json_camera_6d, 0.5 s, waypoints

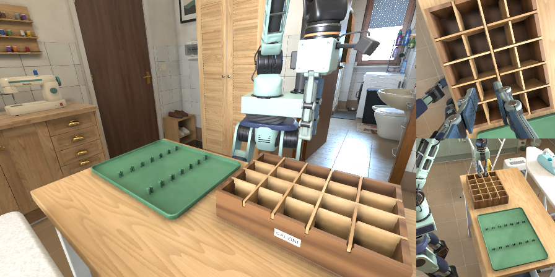R 229 -24 472, 3 94 34, -62 29 -73, 30. Base. Camera 364, -4 -93 -36
{"arm": {"position": [0.229, -0.024, 0.472], "rotation": [0.787, 0.189, -0.587, -0.616, 0.288, -0.733], "gripper": 0.030}, "base": [0.000, 0.000, 0.000]}

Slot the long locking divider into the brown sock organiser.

{"arm": {"position": [0.231, -0.047, 0.486], "rotation": [0.788, 0.192, -0.585, -0.615, 0.295, -0.731], "gripper": 0.030}, "base": [0.000, 0.000, 0.000]}
